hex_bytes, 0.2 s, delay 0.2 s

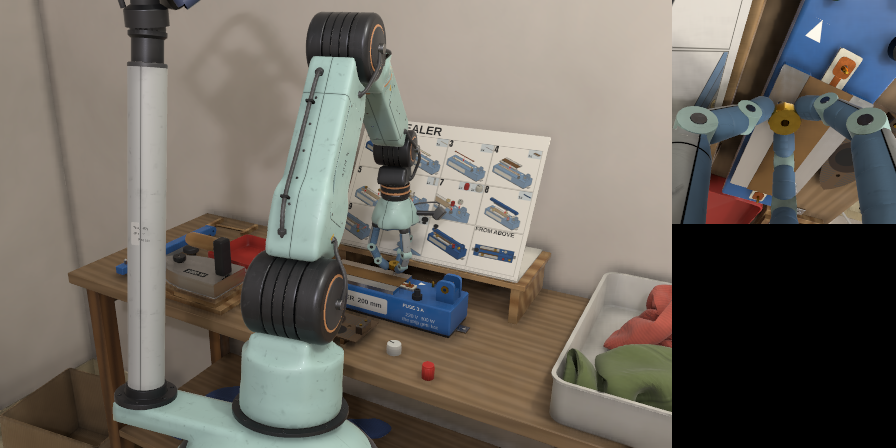R 121 569 1277, 2 100 3, -60 3 -80, 20, tips 0 -17 146, 15 9 146, -16 9 146. Base. Camera 665, 0 35 94, 100 1 0

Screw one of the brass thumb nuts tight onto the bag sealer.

800800800800800800F6E8008008008077EF800800800800800800800
